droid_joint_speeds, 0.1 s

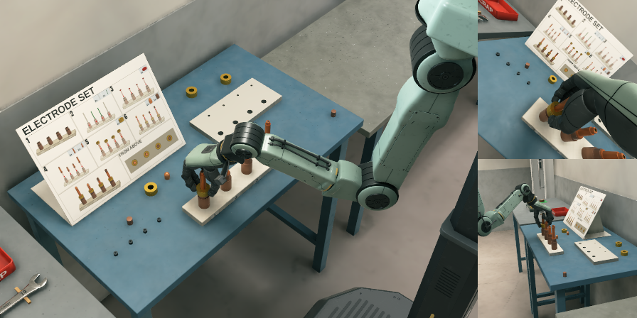R joints -33 4 114 -16 -85 24, 519 241 91, -1 1 -100, 99 10 -1, 28, tips 19 32 148, 31 79 149, 8 78 149, -14 50 69. Torso joints 734. Base. Camera -242 1038 1402, 42 -53 -74, -78 -63 0

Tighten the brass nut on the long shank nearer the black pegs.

[-0.37, 0.24, -0.30, -0.85, -0.61, 1.44, 0.89, -0.008, -0.030, 0.007, 0.003, 0.018, -0.002, 0.000, 0.000, 0.000, 0.000, 0.000, 0.000, 0.000, 0.000, 0.000, 0.00]
